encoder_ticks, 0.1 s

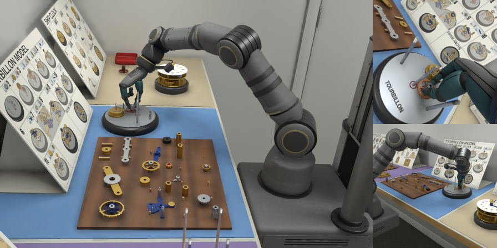R joints 16 35 -37 80 61 73 -89, 492 -240 902, -3 8 -100, 92 40 0, 2, tips 13 28 104, 14 47 105, 5 38 53. Torso joints 435. Base. Camera 426 936 1477, -8 -88 -47, -100 6 6
2231,2448,1626,2957,2739,2873,1039,2,13,28,104,14,47,105,5,38,53,435,0,0,2048

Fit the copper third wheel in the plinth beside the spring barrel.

2231,2450,1628,2960,2740,2870,1036,0,14,35,102,15,39,103,5,38,52,435,0,0,2048
